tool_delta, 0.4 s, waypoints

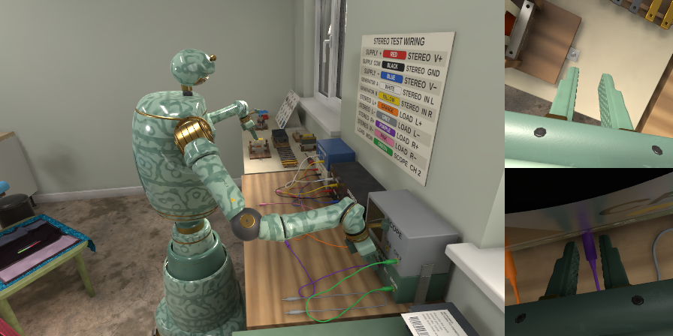R 330 662 710, 42 91 1, 3 0 -100, 23. L -17 547 1684, 38 92 11, 25 1 -97, 23. Base. Camera 707, -3 41 91, 100 7 0

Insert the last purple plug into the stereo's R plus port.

R495496487505499491500 L500500500500500500500 B500500500
